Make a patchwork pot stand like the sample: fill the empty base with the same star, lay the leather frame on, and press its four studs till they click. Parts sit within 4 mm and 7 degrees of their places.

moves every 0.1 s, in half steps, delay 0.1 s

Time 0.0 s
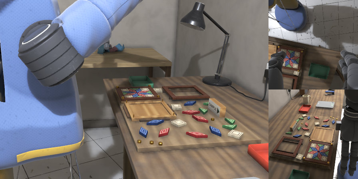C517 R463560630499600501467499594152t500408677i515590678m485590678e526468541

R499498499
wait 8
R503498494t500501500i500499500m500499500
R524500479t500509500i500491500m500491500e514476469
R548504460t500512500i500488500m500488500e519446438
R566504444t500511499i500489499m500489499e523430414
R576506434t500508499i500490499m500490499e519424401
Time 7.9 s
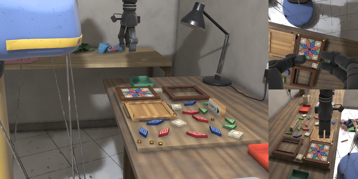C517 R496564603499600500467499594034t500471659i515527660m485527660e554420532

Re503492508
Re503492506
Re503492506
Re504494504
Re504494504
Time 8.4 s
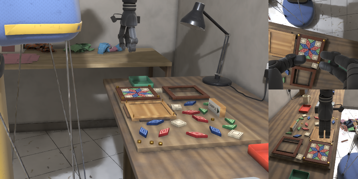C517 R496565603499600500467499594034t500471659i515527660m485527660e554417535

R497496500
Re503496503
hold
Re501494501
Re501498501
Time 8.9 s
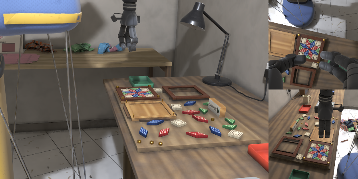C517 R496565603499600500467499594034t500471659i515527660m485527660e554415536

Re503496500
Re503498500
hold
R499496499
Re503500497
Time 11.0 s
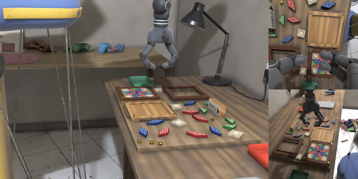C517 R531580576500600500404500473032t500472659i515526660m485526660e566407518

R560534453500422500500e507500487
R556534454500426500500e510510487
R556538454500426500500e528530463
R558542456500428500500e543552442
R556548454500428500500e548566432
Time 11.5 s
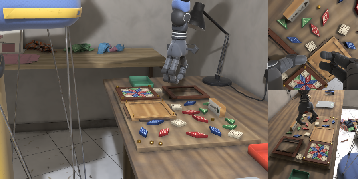C517 R548590562499600500448500415032t500472659i515526660m485526660e569408512

R553554457501432499500e543574433
R546560461501438499500e536576440
R530550476500458500500e525566457
R510532490500480500500e517548469
R500516497501492499500e511536477
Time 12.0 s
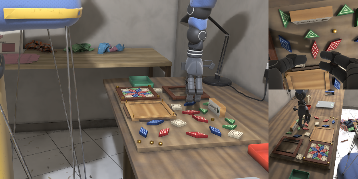C517 R562605551499600500502500400032t500472659i515526660m485526660e579426496

R500508500e510528479
R500504500e508526480
R499504501499500499500e508522480
R499500501e506516486
Re501508496
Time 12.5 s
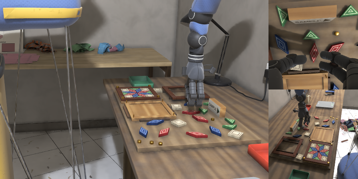C517 R563609551499600500506500400032t500472659i515526660m485526660e582433490

hold
hold
hold
hold
R497516486e510528473
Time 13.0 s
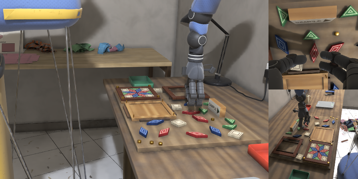C517 R563609551500600500506500400032t500472659i515526660m485526660e582433490

R498532473500498500500e517554452
R498532476
R499522490e508544466
R497514500e507540470
R496514499e504534479
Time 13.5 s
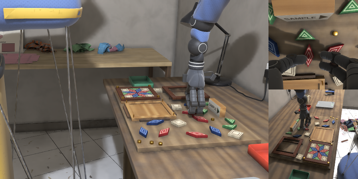C517 R563615546499600500507500400032t500472659i515526660m485526660e584443482

R496508501e501522490
hold
R497502500
R497502500500500500500t500499502
R497500500
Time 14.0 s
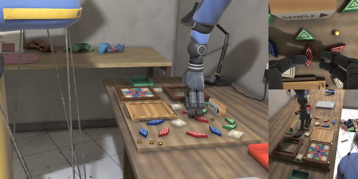C517 R563617547500600500507500400031t500473657i515526660m485526660e585447479

R497496503e501506493
R497490506e501512490
R496490513e500518494
R497494517e500520494
R496500516e499528496
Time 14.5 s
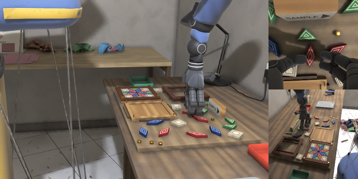C517 R563616548500600500507500400032t500472659i515526660m485526660e585449477

R496504513t500500499e500528489
R497506509e500530486
R497506503e500528486
R497504500e500520489
hold
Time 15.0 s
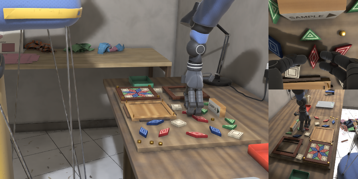C517 R562617550500600500507500400032t500472658i515526660m485526660e585456475

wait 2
Rt500505500i500495500m500495500
hold
Ri500495500m500495500
Rt500503500i500495500m500495500
Ri500495500m500495500
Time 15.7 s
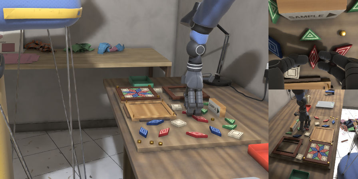C517 R562617550500600500507500400023t500476658i515522660m485522660e585457474

Rt500503500i500495500m500495500
Rt500499500i500499500m500499500
Rt500501498i500498498m500498498
Rt500503498i500496498m500497498
Rt500505498i500496498m500497498
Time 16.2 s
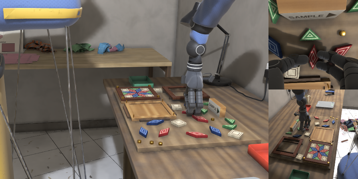C517 R562617550500600500507500400020t500476659i515519661m485518660e585457474

R493488501500504500500t500505498e501504490
R486470500500510500500t500506498i500495498m500496499e504514467
R463464495500528500500e502544446
R432470492499552499500m500496498e495582436
R411480488499568499500e490582456
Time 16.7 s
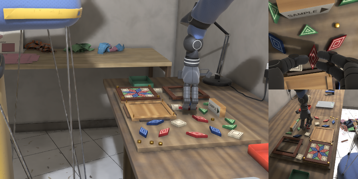C517 R557612550500600501491500400019t500477659i515519661m485518661e586460467

R405488488499574499500e490558482
R404492489499576499500e490546496
R408494491499572499500e489544503
R416498491499564501500e487542507
R439500493499548501500
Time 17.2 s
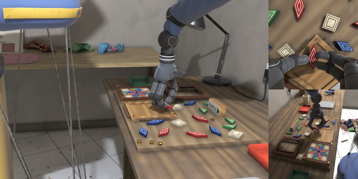C517 R532609546500600501430501428019t500477659i515519661m485518660e583477462

R463502495500530500500
R482500499500514500500
R487502499499508501500
R490500501
hold
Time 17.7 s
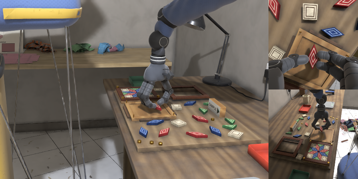C517 R525610545500600500417500445019t500477659i515519661m485518660e581482463

R496498501
R497498500500502500500
hold
hold
R497508500503498494500
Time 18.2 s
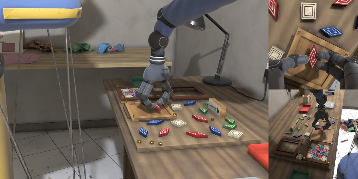C517 R525610545499600500416500446019t500477659i515519661m485518660e581483463

R496518499506498491500
R496518499504500493500
R499512499
R499510501
R499510501
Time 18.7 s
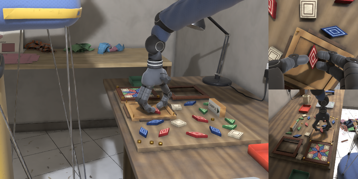C517 R524614545504600503416505445019t500477659i515519661m485518660e580485463

hold
R497500500
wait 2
Rt500505498i500496499m500497499
Rt500502499i500499499m500499499
Rt500499500i500501500m500501500
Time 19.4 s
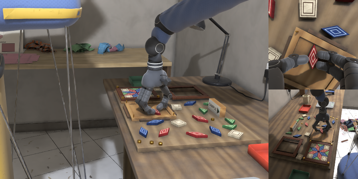C517 R525615545504600503416505445019t500477659i515519661m485518660e580486462

Rt500497500i500502500m500502500
Rt500496500i500504500m500504500
Ri500505500m500506500
Rt500499500
hold
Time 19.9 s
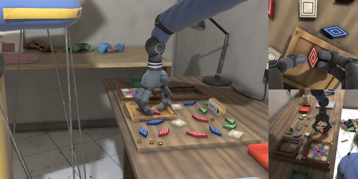C517 R525615545504600503416505445028t500473659i515524661m485523660e580486462

R496496499
R493482484500504500500t500501499i500500499
R488470463500510500500
R478472428499518501500
R468482393497526503500e505494415
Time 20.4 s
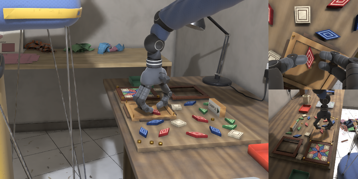C517 R523611539504600503414505450028t500474658i515525660m485525660e581485459

R464490377497530503500
R464496380497530503500
R467502394497528506500
R472502414499522504500
R481502445499514501500
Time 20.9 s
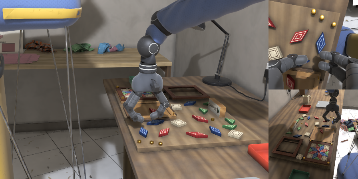C517 R514610508501600501403501475028t500474658i515525660m485525660e580486433

R487504470497508500500
R493504487e500498486
R497500492499502501500e498494484
R497498494e498496484
hold
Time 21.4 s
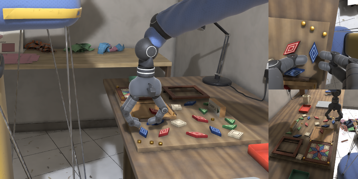C517 R512611501500600500402500480028t500474658i515525660m485525660e578487425

hold
hold
hold
R497514500
R499528499500502500500
R499528499
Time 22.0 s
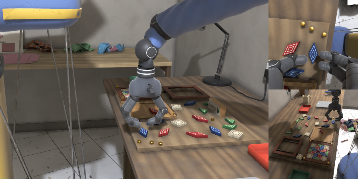C517 R512612501500600500402500480028t500474658i515525660m485525660e578488424

R499520501
R497510503
hold
hold
hold
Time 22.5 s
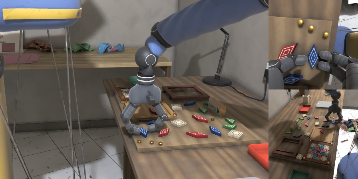C517 R512617501500600500402500481028t500474658i515525660m485525660e576491423

Rt500505500i500495500m500495500
hold
Ri500495500m500495500
Rt500499500i500499500m500495500
Rt500498500i500501500m500495500
Rt500500499i500499499m500499499
